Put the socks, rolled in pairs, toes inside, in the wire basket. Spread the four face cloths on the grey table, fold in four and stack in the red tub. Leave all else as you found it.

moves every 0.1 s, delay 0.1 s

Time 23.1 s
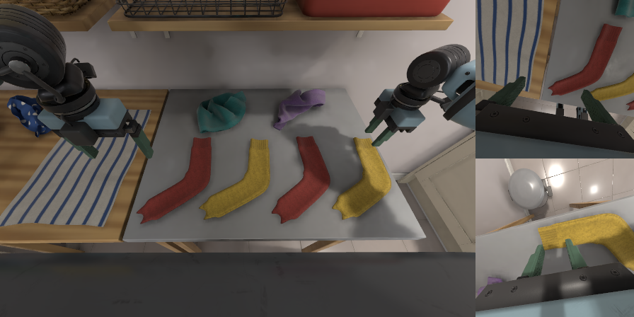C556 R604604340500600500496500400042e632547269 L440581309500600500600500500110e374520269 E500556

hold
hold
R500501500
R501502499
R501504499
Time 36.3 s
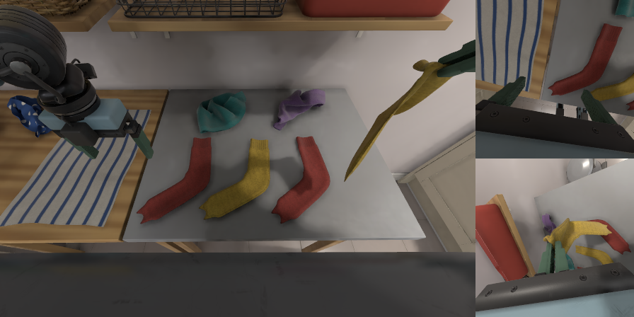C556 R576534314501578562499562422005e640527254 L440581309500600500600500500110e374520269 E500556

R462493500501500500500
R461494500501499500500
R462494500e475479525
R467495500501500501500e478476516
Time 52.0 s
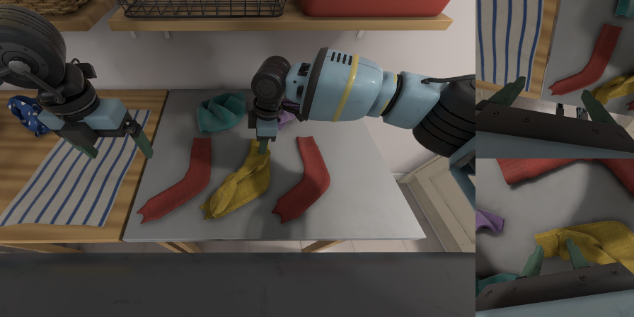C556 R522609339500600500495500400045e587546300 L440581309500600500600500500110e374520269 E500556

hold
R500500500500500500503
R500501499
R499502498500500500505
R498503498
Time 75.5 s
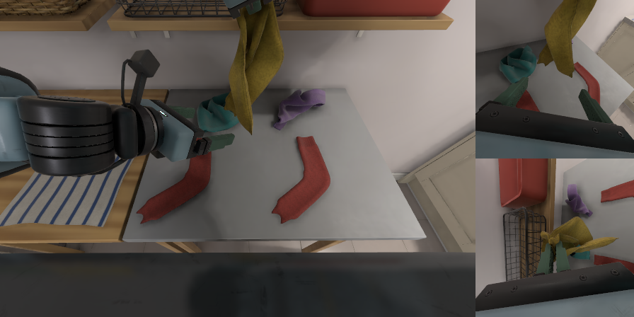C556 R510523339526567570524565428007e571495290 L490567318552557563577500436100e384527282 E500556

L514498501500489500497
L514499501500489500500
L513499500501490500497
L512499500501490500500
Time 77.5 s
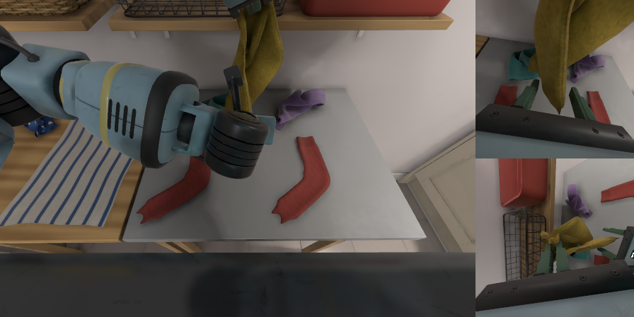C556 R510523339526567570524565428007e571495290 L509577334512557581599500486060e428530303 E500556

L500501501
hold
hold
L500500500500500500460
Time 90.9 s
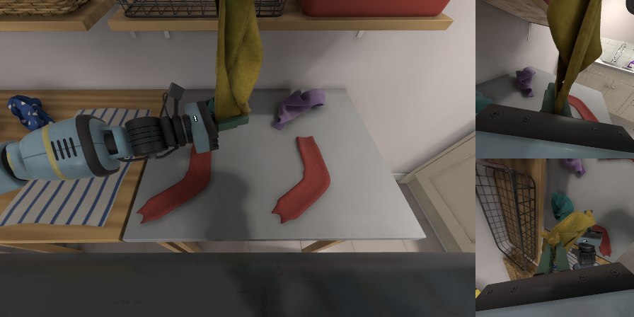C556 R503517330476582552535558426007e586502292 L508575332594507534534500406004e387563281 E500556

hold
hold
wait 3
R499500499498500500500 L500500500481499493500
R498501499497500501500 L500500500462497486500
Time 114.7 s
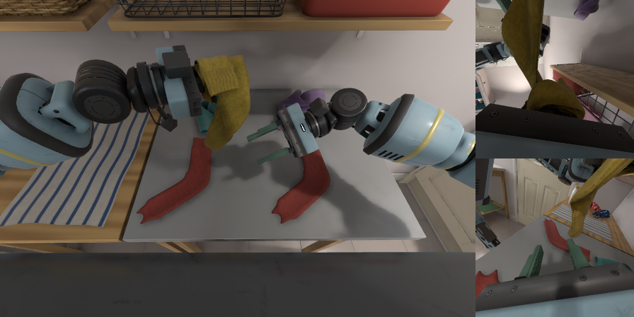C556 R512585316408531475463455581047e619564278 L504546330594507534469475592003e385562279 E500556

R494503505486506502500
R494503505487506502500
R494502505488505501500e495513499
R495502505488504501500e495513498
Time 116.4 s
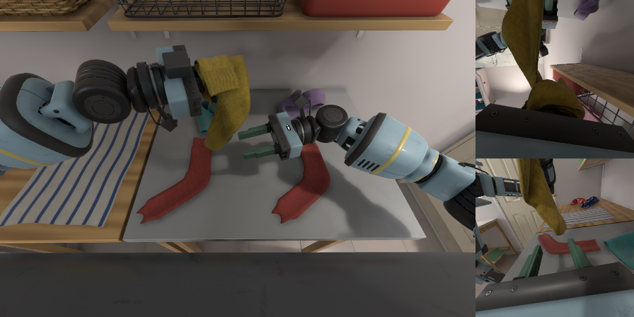C556 R506588322403514483483500598050e614575277 L504546329594507534469475592003e385562280 E500556

R491494506
R489492508500500500508
R487493507
R486494505500500500503
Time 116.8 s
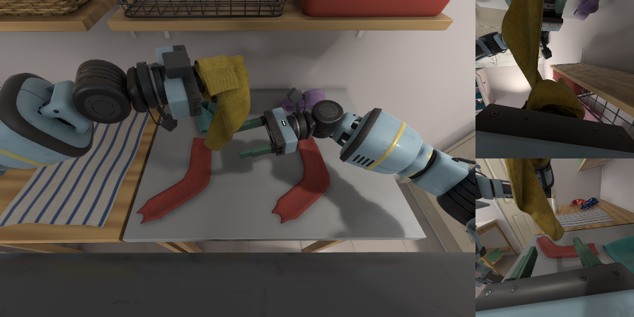C556 R502585324403514483483500598072e611575280 L504546330594507534469475592003e385562280 E500556

R486496504
R485499501
R483501499
R481502497
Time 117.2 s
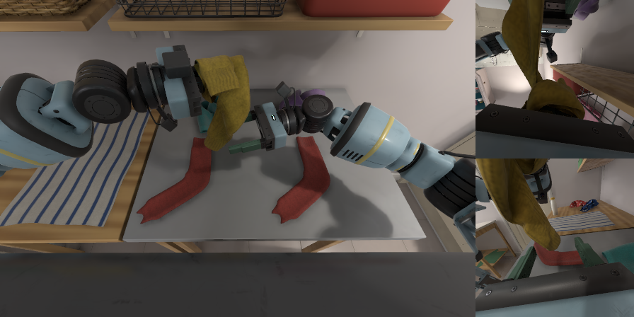C556 R496584326403514483482500598075e606574283 L504546329594507534469475592003e385562280 E500556

R481502496
R481503496
R482503496
R484503497
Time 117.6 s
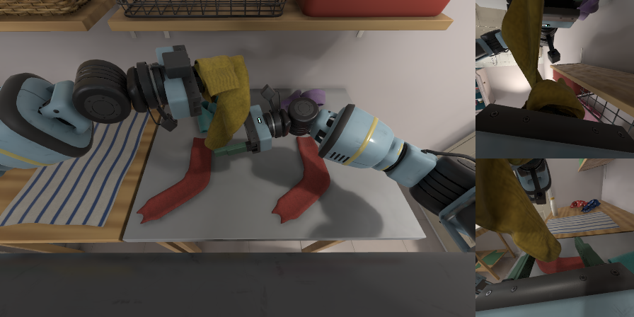C556 R487585325403514483482500598075e601576286 L504546329594507534469475592003e385562280 E500556

R489502497
R493502498
hold
R499500500
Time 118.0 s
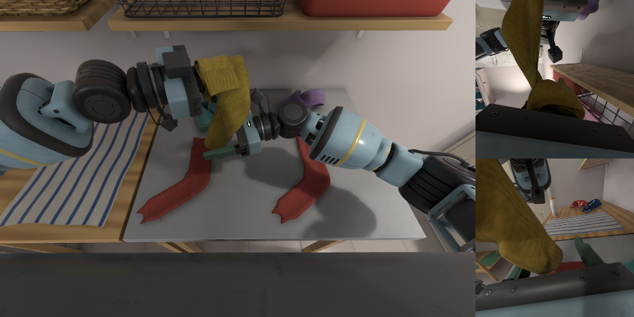C556 R482586323403514483483500598075e597577287 L504546329594507534469475592003e385562280 E500556

hold
hold
R500500500500500500462
hold
hold
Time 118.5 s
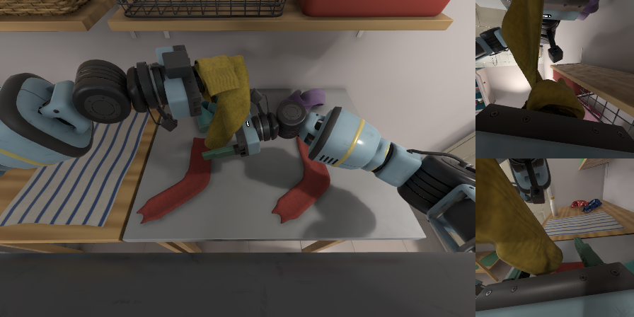C556 R482586323403514483483500598067e597577287 L504546329594507534469475592003e385562280 E500556

hold
hold
hold
R500500500500500500463
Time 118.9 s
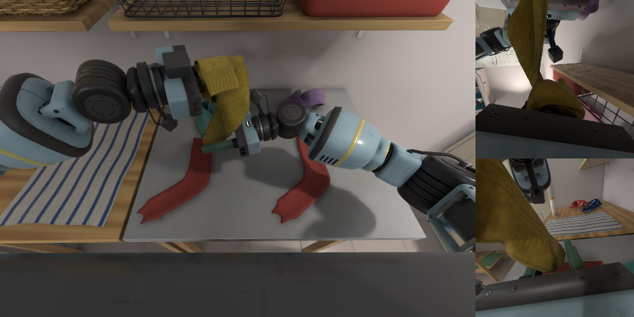C556 R482586323403514483483500598037e597577287 L504546329594507534469475592003e385562280 E500556

hold
hold
hold
hold
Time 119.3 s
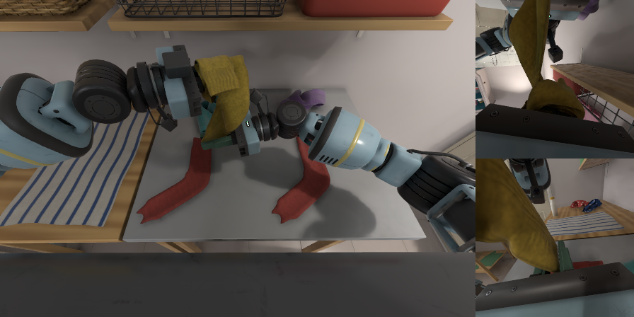C556 R482586323403514483483500598008e597577287 L504546329594507534469475592003e385562280 E500556

hold
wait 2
R497503505506499501500 L500504497
R495506511512498503500 L500509494e499511495
R494506513515498503500 L499511494e500515494
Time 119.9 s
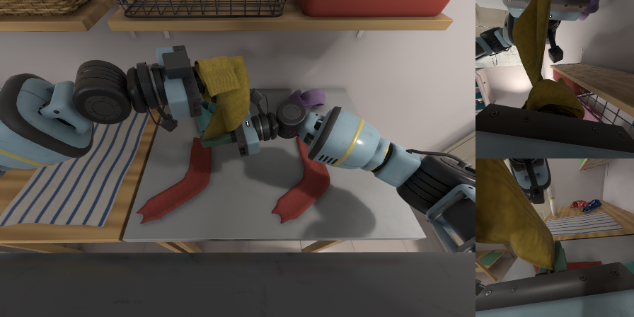C556 R481586324403515483482496598003e596577287 L504547329594507534469475592003e385563279 E500556

R494505513515498503500 L499511494e501514494
R495503513515498503500 L500511493e501513494
R495502512515498503500 L500511494e501513494
R495501511514498503500 L500510495e501513494
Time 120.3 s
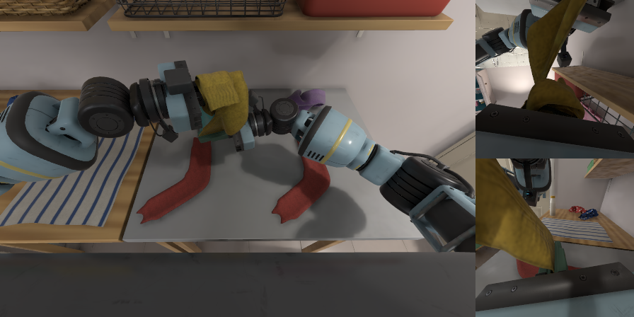C556 R479588330403514483479473594003e590580288 L504552326594507534469475592003e385569276 E500556

R495500511514498502500 L500510494e502513494
R496499510515498502500 L501510494e501512493
R496498509515498503500 L500510494e502512493
R496497508515498503500 L500510495e501512493
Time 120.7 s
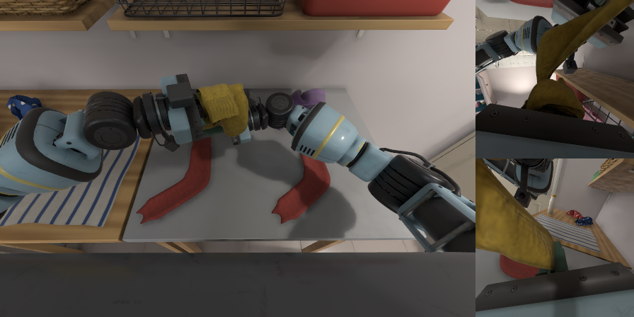C556 R477588335403515483478452585003e585580289 L504556323594507533469476592003e386574274 E500556

R497497508514498503500 L500511495e502512493
R498495507515498503500 L500509495e502512493
R498495506515498503500 L500509495e502511493
R498495505514498503500 L500510495e502511492
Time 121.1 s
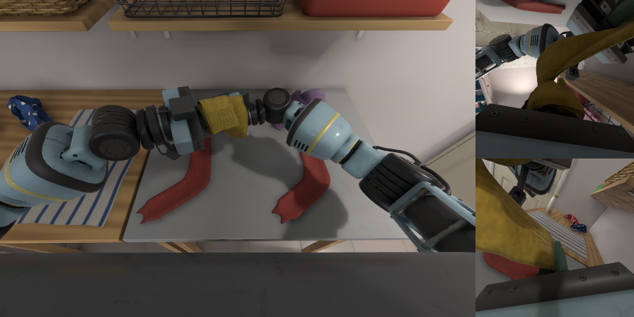C556 R476587338403514483478433571003e581581290 L504561321594507533469475592003e386580270 E500556

R498494504515497503500 L500510495e502511492
R499495503515497503500 L500511494e502512492
R500495502514498503500 L500511494e502512491
R500494500514498503500 L500511494e502511491
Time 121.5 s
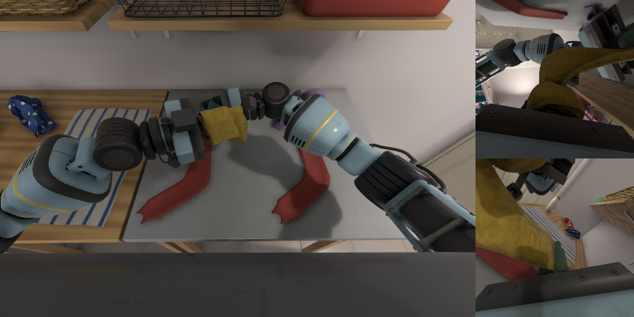C556 R475584340403514482478418553003e578580291 L504565319594507533469476592003e387585267 E500556

R500494499515498503500 L501511494e502510490
R501495499515498503500 L500511495e501508491
R501494498515498503500 L500511495e499505492
R501495497514498503500 L500512495e498504494
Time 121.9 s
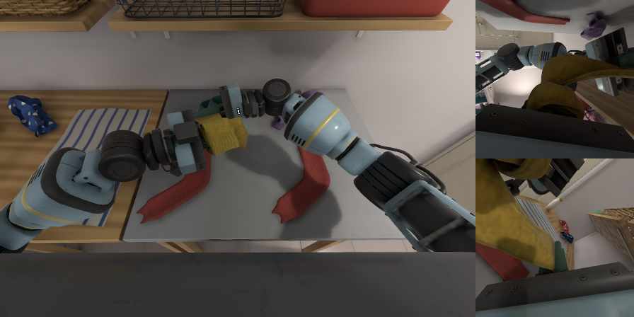C556 R475582340403514482481407532003e578580291 L504570316594507533469475592003e388589263 E500556

R502493497515497503500 L500510495e498503494
R503493496515497503500 L500509496e498503495
R502491496515498503500 L500507496e499502496
R503491496514498503500 L500506497e499502496
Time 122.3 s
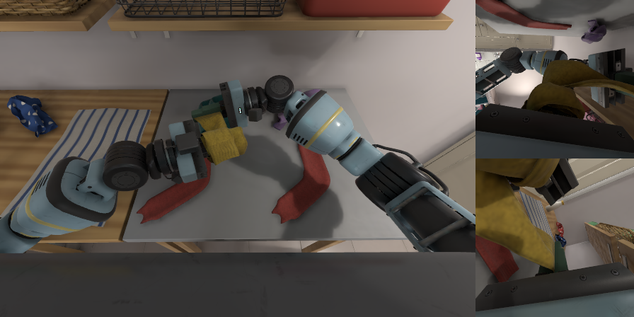C556 R476579338403514482484402509003e579581291 L504575314594507533469475592003e387590260 E500556

R503488495515498503500 L500505498e499501497
R503488495515498503500 L500504499e499501498
R503487495515497503500 Le500501499
R504485495515497503500 L500500500
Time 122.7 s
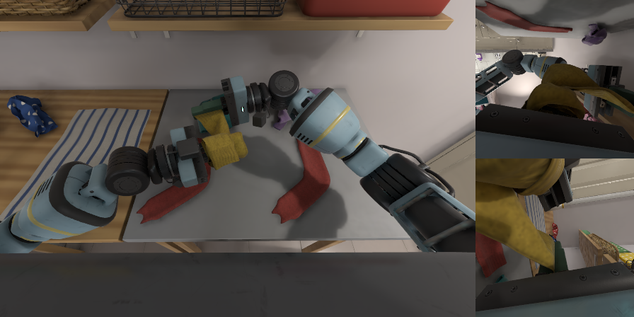C556 R477574336403514482488402486003e582581290 L504577313594507533469475592003e386591259 E500556

R504486495514498503500
R505487495515498503500
R505487494515497503500 L500499501
R505487494515497503500 L500499502
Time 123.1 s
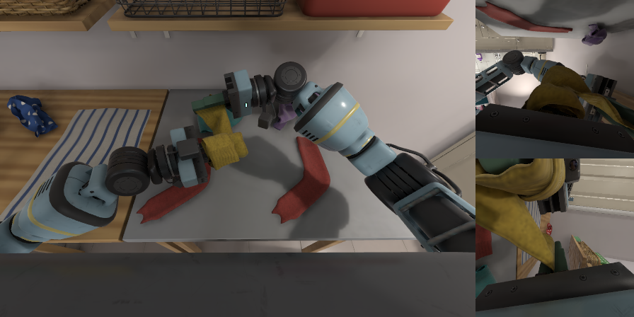C556 R479568334403514482493407464003e584580290 L504577313594507533469475592003e387591259 E500556

R505488494515498503500e507497500 L501499502
R505489493514498503500 L501499502
R505489492515497504500 L501499502
R506490493515497504500 L500499502
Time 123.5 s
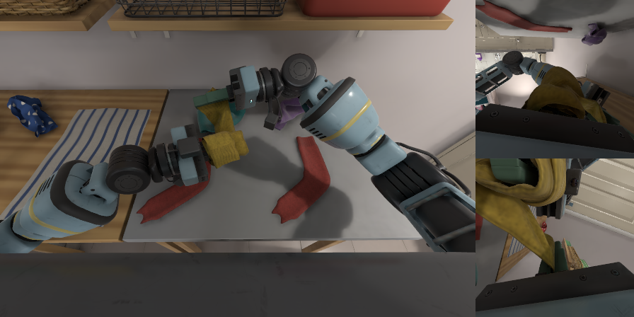C556 R481563331403515482498418443003e586579290 L504577314594507533469476592003e387591259 E500556

R506490493515498503500 L500498502
R506491492515498503500 L500498503
R506492492515497503500 L501498503
R506492492515497503500 L501499503
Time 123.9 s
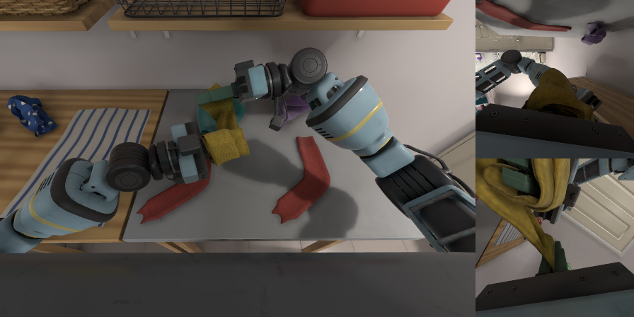C556 R484558327403514481505433426003e589580288 L504576315594507533469475592003e387591260 E500556

R505494493514498503500 L500499503
R503497495508499502500 L500499502
hold
hold
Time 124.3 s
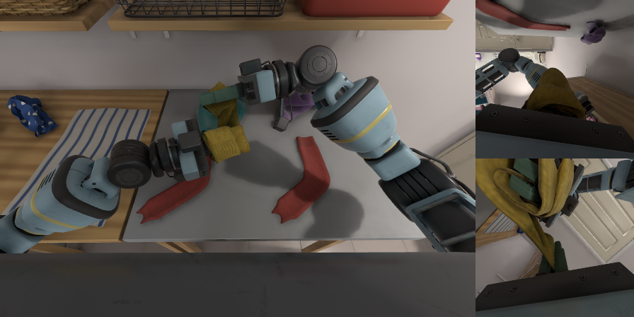C556 R486556324403514481509449415003e590581287 L505575316594507533469475592003e388590261 E500556

hold
R500499500501500500500
hold
hold
hold
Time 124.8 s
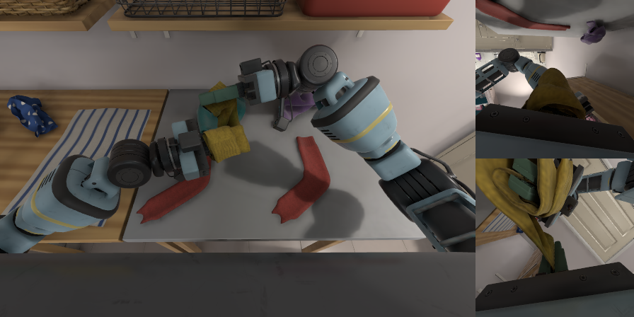C556 R486555324403514481509449414003e590581287 L505575316594507533469475592003e388591261 E500556

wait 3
R503498497506499501500 L500499501
R505496493513498502500e506500498 L500499503
R506496492515497503500e507501497 L501498504
R506496492515497504500 L501498503
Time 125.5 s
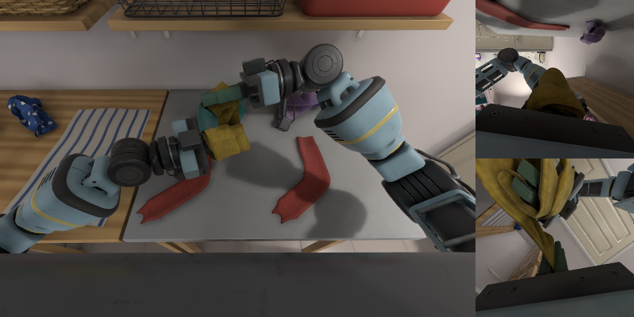C556 R487554322403515481512461409003e591581287 L505575317594507533469476592003e388590262 E500556

R505497492515497503500 L500498503
R505498492516498503500 L500497503
R505498492516498503500 L501498503
R505499492515497503500 L501498503
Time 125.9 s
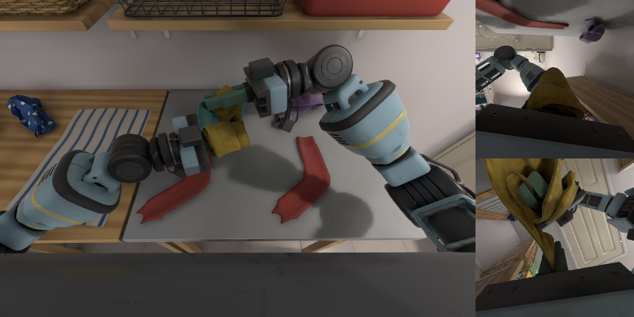C556 R489553319403514481517484403003e593583285 L505574318594507533469475592003e388590263 E500556

R504500493515497503500 L501498504
R504500493516498504500 L500498504
R504500493516498504500 L500497503e500496504
R504500493515497503500 L501496503e500496504
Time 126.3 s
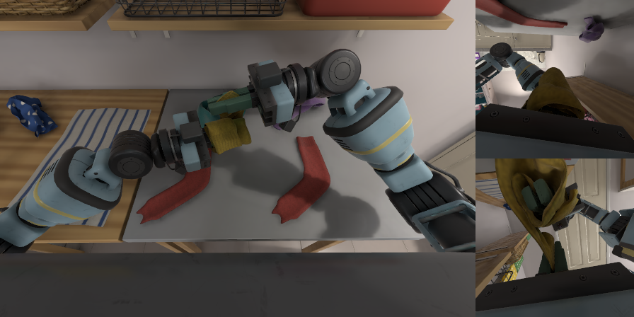C556 R491553315403514481521509403003e594585283 L505573320594507533469476592003e389589264 E500556

R504501494515497503500 L501496504
R504501495516498503500 L500497504
R503501496516498503500 L500496504
R503501496516497503500 L500495505
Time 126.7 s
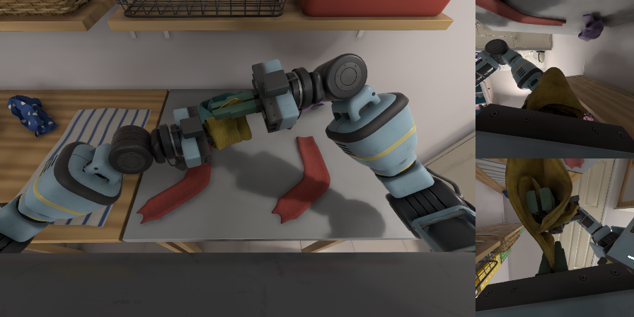C556 R493554313403514481523533408003e595587281 L506571321594507533469475592003e389588266 E500556

R503502497516497504500 L500495505
R503502498516498504500 L501495505
R502501498515498503500e502502498 L501494505
R502501499516497503500 L500494505
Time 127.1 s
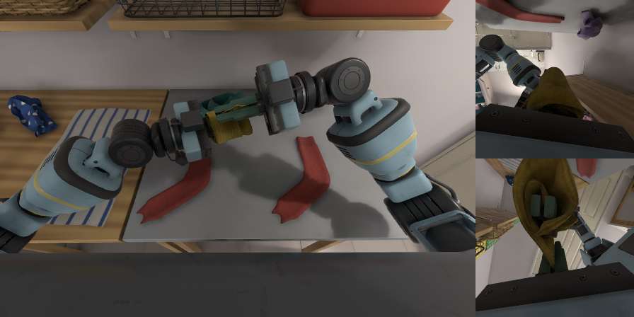C556 R494554312403514480524555420003e595590279 L506569324594507533469475592003e390587268 E500556

R502502500516497504500 L500494505
R502502500517498504500 L500494505
R502502501517498503500 L501494505
R502502501517497503500 L501494505
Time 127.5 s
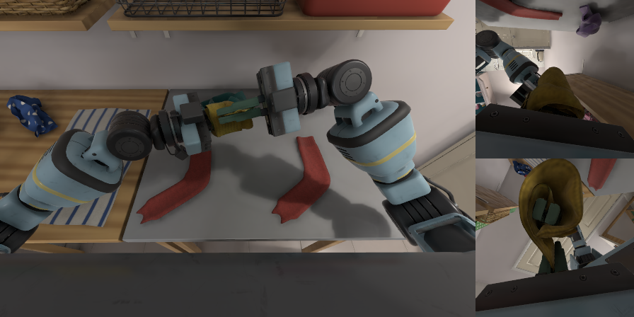C556 R495555312403514480524575438003e594591278 L506566326594507533469475592003e391586270 E500556

R501502502516497504500 L500494505
R501501503515498504500 L500494505
R501500502509499502500 L500496503
hold
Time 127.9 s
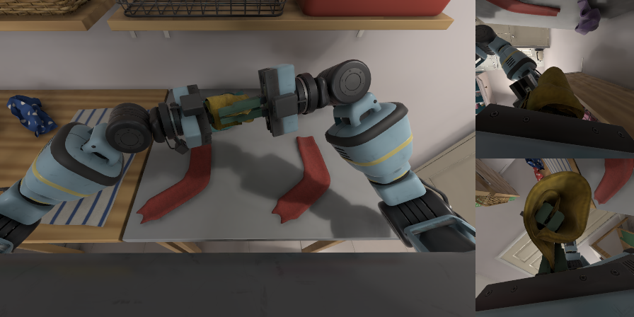C556 R495555313403514480521588458003e592592278 L507563328594507533469475592003e392585272 E500556

R500500500501500500500
L500500500
hold
Re504497501
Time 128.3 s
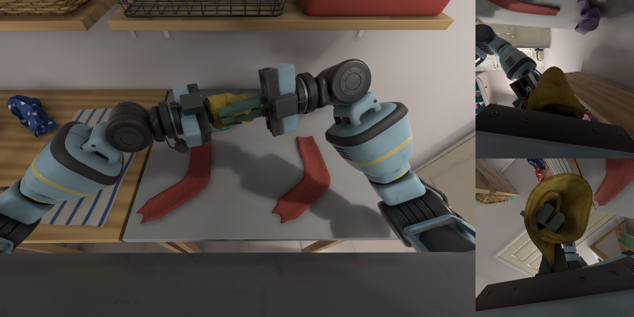C556 R495556313403514480522589459003e592592278 L507563328594507533469475592003e392585272 E500556

R500500499e514488503
R500500499e523479505
Re525475506
Re523474507
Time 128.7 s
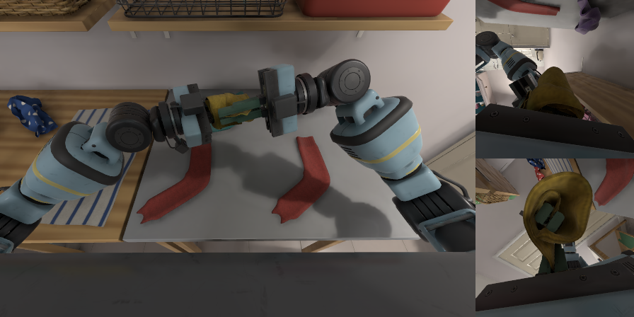C556 R495556313403514480522589459003e598588279 L507563328594507533469475592003e392585272 E500556

Re521473506
R500500499500499500500e518472506
Re516472505
Re514473505
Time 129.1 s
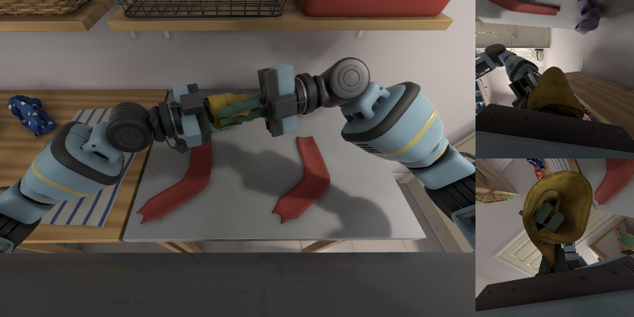C556 R495556312403514479522589459003e607576282 L507563328594507533469475592003e392585272 E500556

Re512474504
Re510474504
R500500499e509474504
Re506483502
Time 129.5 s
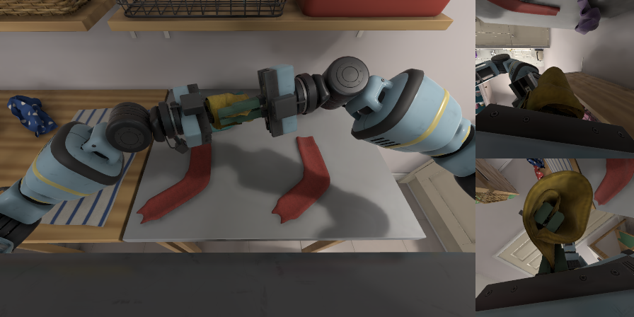C556 R495556313403514480521589459003e612564284 L507563328594507533469475592003e392585272 E500556

R501500500
hold
R500501500
hold
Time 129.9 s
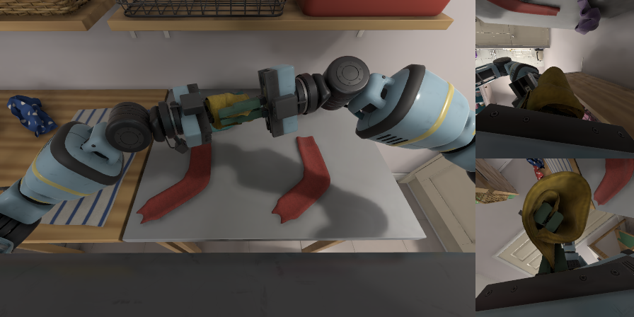C556 R496556313403514480522589459003e614559284 L507563328594507533469475592003e392585272 E500556

R500500500500500500510
R500500499500500500505
R501500498
R501501497
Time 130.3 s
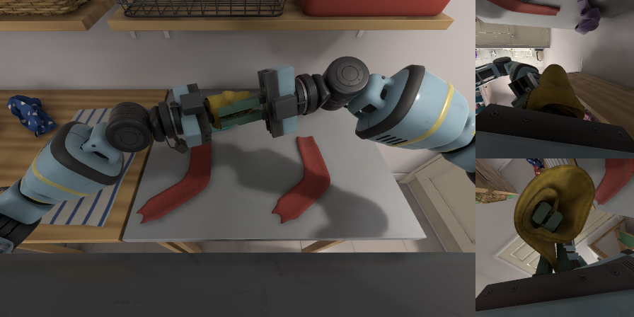C556 R495556312403514479522589459006e614560284 L507563328594507533469475592003e392585272 E500556

R501502497500500500507
R502502497
R502502496501500500500
R501503496502500500500
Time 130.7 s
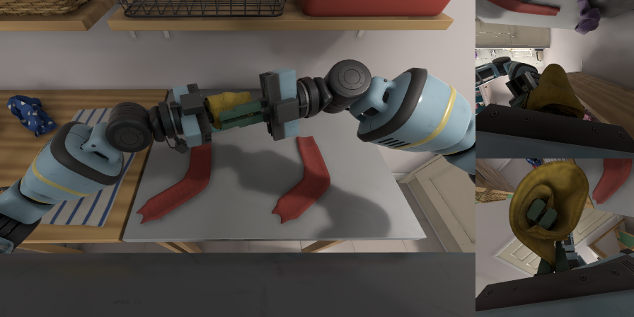C556 R496556311403514480522589459006e615560284 L507563328594507533469475592003e392585272 E500556

R501504496503500501500
R502504496504499501500
R502505497505499501500
R501505497506499501500
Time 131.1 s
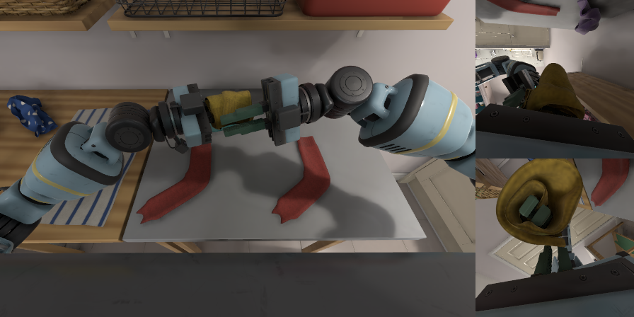C556 R497558309403514480521591464013e616561282 L507563328594507533469475592003e392585272 E500556

R501506496507499502500
R502505496507499502500
R503505496506499501500
R503504497505499501500
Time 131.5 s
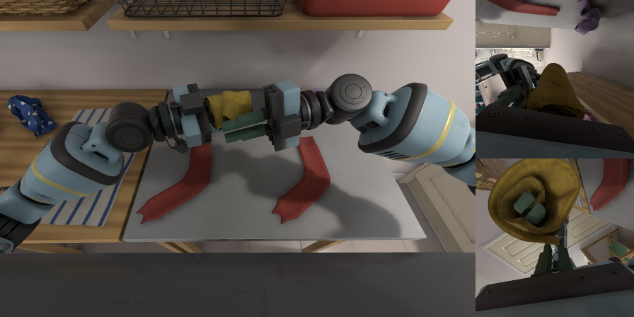C556 R498561308403514480519595474013e616564281 L507563328594507533469475592003e392585272 E500556

R503503497504499501500
R503502496
R504501495
R507500496
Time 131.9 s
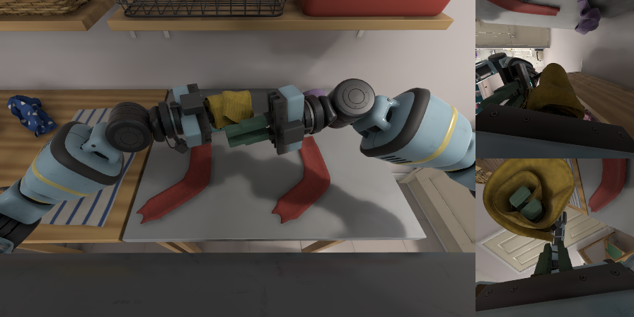C556 R499562306403514479519596478013e618566279 L507563328594507533469475592003e392585272 E500556

R509500496
R510499496
R510499496
R508500497
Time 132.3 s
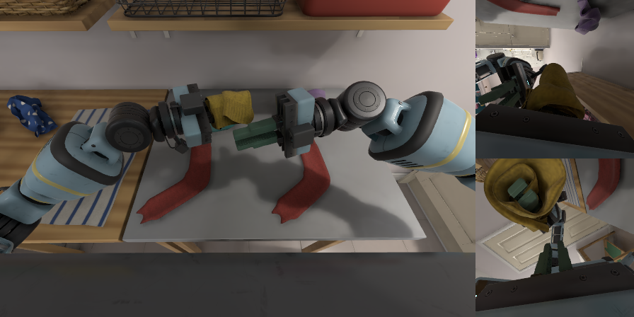C556 R503561304403514479519596478013e621566276 L507563328594507533469475592003e392585272 E500556

R505500498
R503500499
hold
hold
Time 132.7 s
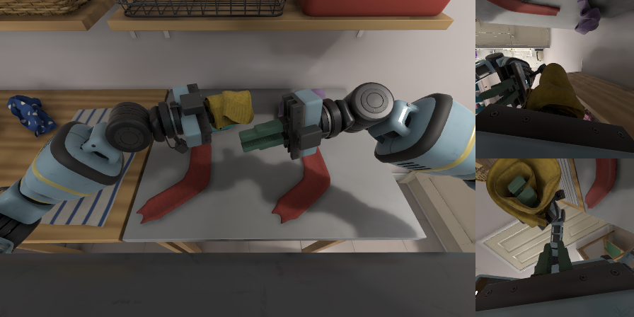C556 R505562303403514479519596478013e623566274 L507563328594507533469475592003e392585272 E500556

hold
R500499500499501499507 L500500500501500500500
R501499501498502498514 L500500500502500501500
R503498503497503496500 L500500500503500501500
R504497505496504493505 L500500500505500502500
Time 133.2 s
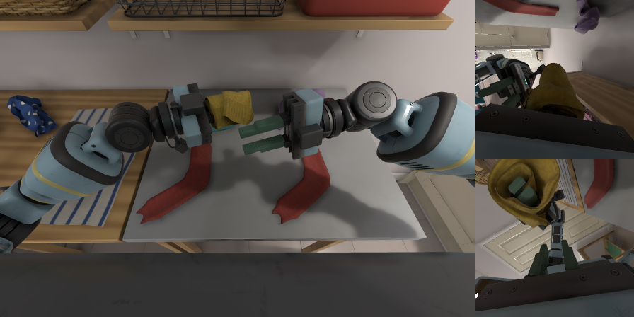C556 R505561303403516481520595476027e623565274 L507563328594507534469473591003e392585272 E500556

R504496506494505491500 L500500500508501503500
R505495507493506490506e506474503 L500500500510501503500
R506495508492507489500e507470502 L500500501511501504500
R506494508491508488507 L500500500512501505500
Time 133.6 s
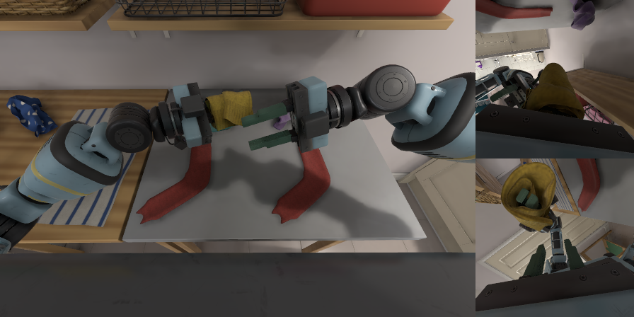C556 R508559306405528487530589465038e625556275 L507563328594507533472460587003e392584272 E500556

R506494508491508487500 L500500500513501505500
R507494509491508486506 L500500500514501505500e496493502
R507494510490509486500 L500500500515501505500
R506494509490509486506 L500500500516501506500
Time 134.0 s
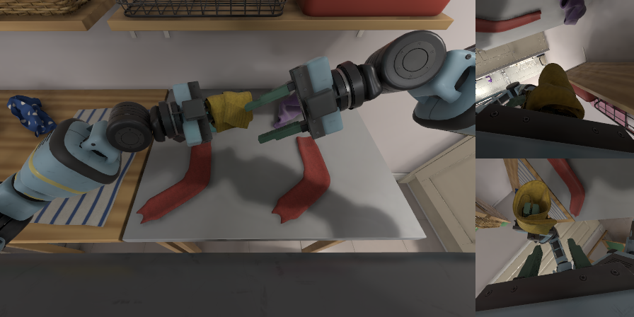C556 R511556310411544493541575448051e626543276 L507563328594507533477441577003e390581273 E500556

R505495508491509486500 L499500500516501506500
R505495509491508487505 L500500500517501506500
R503495508491507488500 L500500500517501506500
R502496508492507489506 L500499500516501506500
